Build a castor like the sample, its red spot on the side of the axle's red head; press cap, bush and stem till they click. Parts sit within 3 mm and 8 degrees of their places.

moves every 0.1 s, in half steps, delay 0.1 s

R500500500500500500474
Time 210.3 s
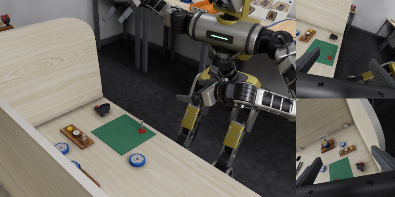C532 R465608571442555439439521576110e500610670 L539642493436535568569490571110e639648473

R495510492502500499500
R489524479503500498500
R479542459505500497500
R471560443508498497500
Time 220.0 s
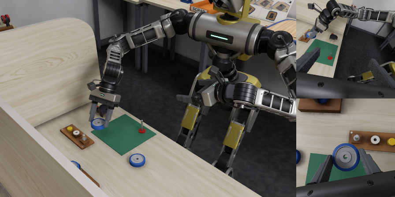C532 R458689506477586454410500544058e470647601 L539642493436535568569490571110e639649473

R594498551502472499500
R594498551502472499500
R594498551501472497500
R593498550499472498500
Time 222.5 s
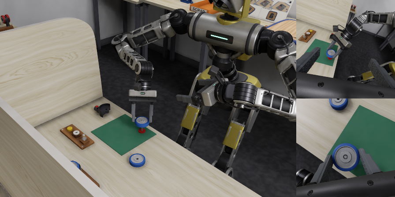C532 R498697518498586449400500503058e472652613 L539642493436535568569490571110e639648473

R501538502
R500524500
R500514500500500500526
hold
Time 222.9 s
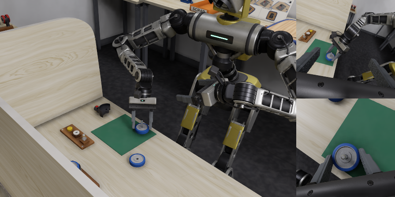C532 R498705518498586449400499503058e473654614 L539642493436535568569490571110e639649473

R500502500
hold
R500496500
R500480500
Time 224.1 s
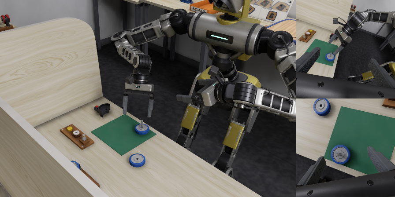C532 R492691523491588454405505529094e471649615 L539642493436535568569490571110e639649473

R471502521505536492500
R472502523505536492500
R472502523505538492500
R472500523505538492500
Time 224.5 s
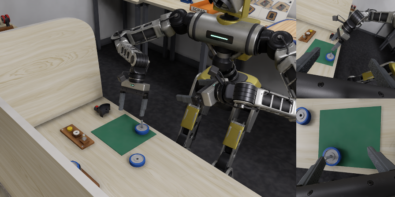C532 R486691527484591461417509555094e471648617 L539642493436535568569490571110e639649473

R472502523506536491500
R472502523506536491500
R472502523505536492500
R474502522505538492500e498492504
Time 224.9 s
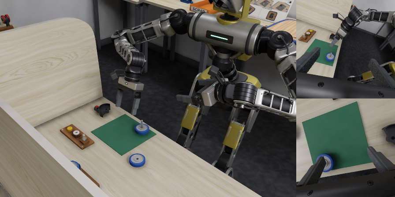C532 R480691532481593469436512576094e471648618 L539642493436535568569490571110e639649473

R474500522506538491500
R474500522506536491500
R474502522505536492500
R474502522505536492500
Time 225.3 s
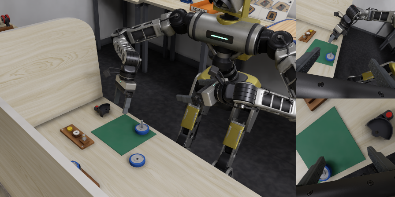C532 R474691537479596479460512591094e471646619 L539642493436535568569490571110e639648473

R474500522505536492500
R475500523506536491500
R475502523506538491500
R475502523505538492500
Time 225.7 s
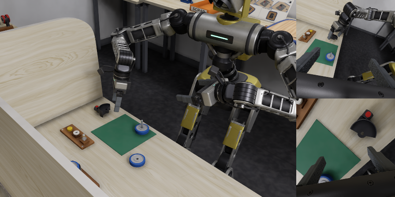C532 R469692541480597487483510598094e471646620 L539642493436535568569490571110e639648473

R475500523506536494500
R475500523506536491500
R475500521506536491500
R475502521505536492500
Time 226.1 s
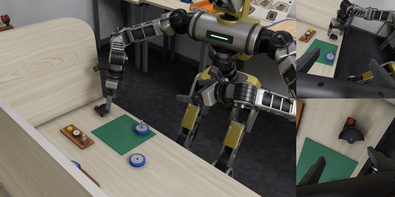C532 R463692547485599497515505599094e471645620 L539642493436535568569490571110e639648473

R477502520505536492500
R482500516504530495500
R487500513502522496500
R493500507502512496500
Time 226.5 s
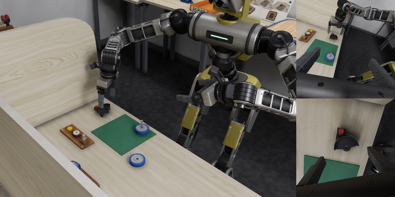C532 R459692550489599503538501592094e471645620 L539642493436535568569490571110e639648473

R497500502502504499500
hold
hold
R500514500500498500500 L501508502501498509484
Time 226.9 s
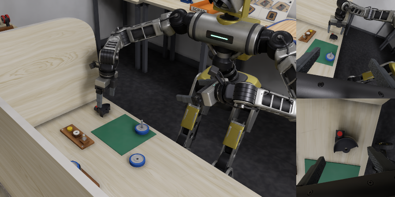C532 R458692551491599504542500591094e471645620 L539642493436535568569490571110e639648473

R498530501 L503518505505496518500
R498542501500498500500 L506528506507496529500
R498546501500498500500 L509532506507496533500
R498538501500498500500 L509534506508494535500
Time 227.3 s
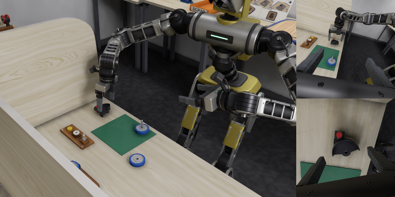C532 R457699551491599504540500591094e471647620 L540646494429522567569498573094e644654476

R499524503 L509532506508494535500
R498514501 L510534508507494536500
R500508500500500500462 L510534508507494536500
R500504500 L510534508507494536500
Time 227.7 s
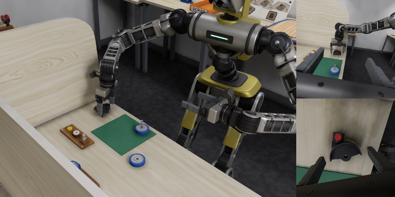C532 R457704551491599504540500592094e472648621 L542653496424499564564512576094e649666486

R500502500 L510534508508494535500
L510534505508494535500
L512532507507494536500
L512532507507494536500
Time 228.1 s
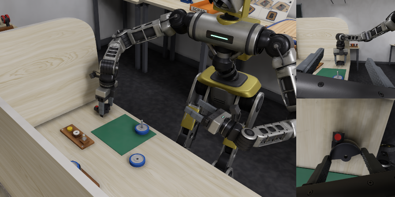C532 R457704551491599504540500592068e472648620 L544659497424478561557522579094e649678499

R500498500 L513534509507496536500
R502480499499498498500 L514534507507494536500
R503458498495498496500 L514532507508494535500
R513432491492498491500 L512526504507496529500e461526544
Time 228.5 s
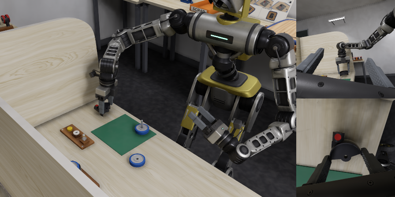C532 R458701551492600503539500592068e472648621 L547667498431453555544533584094e644686510

R529416482488498484500 L508518505503498519500e467518533
R553424468483496477500 L504510502502498511500e484508515
R573444458478494474500
R585464451476492470500
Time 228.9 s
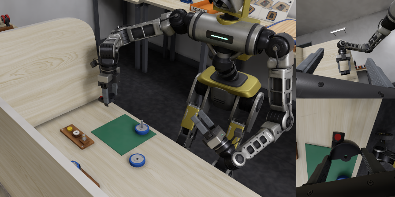C532 R466686546504600493537505593068e471644621 L549671499437442552538536585094e637690517

R588476448475492468500
R590482447475494468500
R590484447476494470500
R588482448476494470500
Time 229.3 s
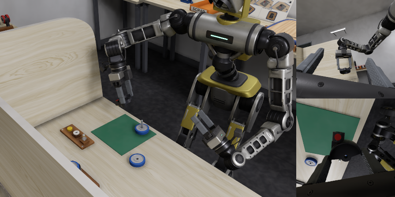C532 R485680535527593476535514593068e471648618 L549671499437442552538536585094e637690517

R589482450478494469500
R588480448476494470500
R588480448476492470500
R589480450475492468500
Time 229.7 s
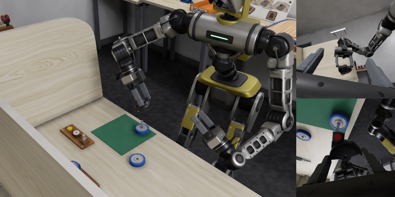C532 R504676524548580463534522591068e474654614 L549671499437443552538536585094e637690517

R589478450475494468500
R587478451476494470500
R586478452476494470500
R581480456477494472500
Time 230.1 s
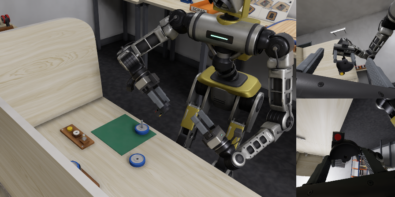C532 R521672515564562455535529589068e479663607 L549671499437443552538536585094e637690517

R573480458479494475500
R556484469485496481500
R536490479490498488500
R518496491493500493500
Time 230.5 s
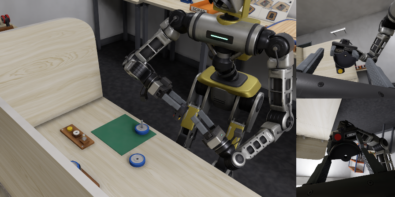C532 R537668506576541450538535586068e486671601 L549671499437443552538536585094e637690517

hold
R500498500500500500500
hold
R500500500
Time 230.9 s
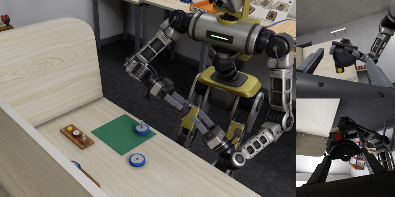C532 R539667505577538449538536585068e488673600 L549671499437443552538536585094e637690517

hold
L497500502
L485496510497502499500
L471490518
L466488522
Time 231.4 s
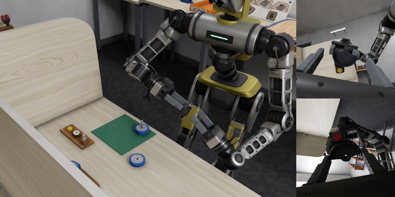C532 R539667505577538449538536585068e488673600 L548671500437443553538536585094e637690517

L468490520498500501500
L478492514
L488496508
L495498503
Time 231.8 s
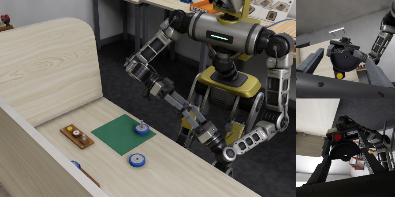C532 R539667505577538449538536585068e488673600 L541668504438443554539538584094e633690517

hold
hold
L500500500500500500462
hold
